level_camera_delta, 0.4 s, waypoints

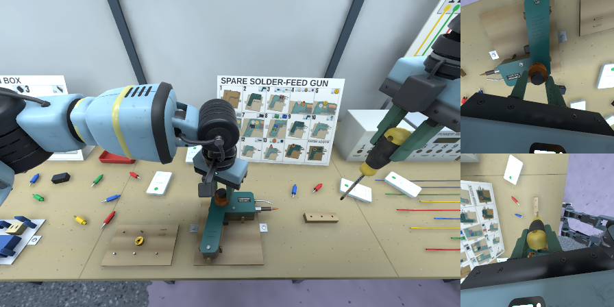R 267 195 214, 0 100 0, 22 0 -98, 31. L -22 386 247, 0 100 0, -89 0 45, 35. Base. Head 0 45. Camera 492, 0 71 71, 100 0 0

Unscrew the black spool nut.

R500500500500500500469 L500500500499607500500 B500500500 E500499
